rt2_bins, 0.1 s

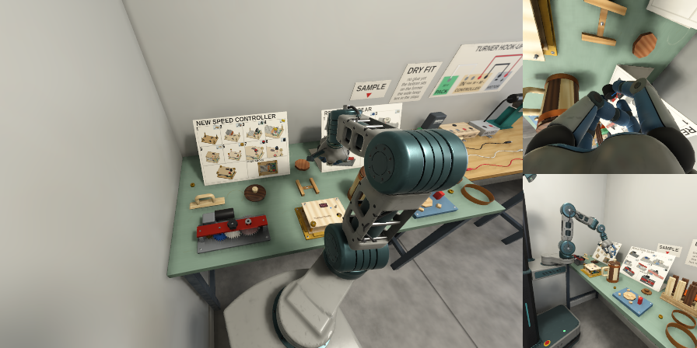R 465 -346 171, 30 -34 -89, 67 -59 45, 0, tips 0 29 121, 20 0 160, 0 30 158, -19 0 160. Base. Camera 15 133 699, 65 -26 -71, -37 -93 0

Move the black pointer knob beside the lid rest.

0 128 121 123 131 127 127 254 128 128 128 128 128 128 128 128 128 128 128 128 128 128 128
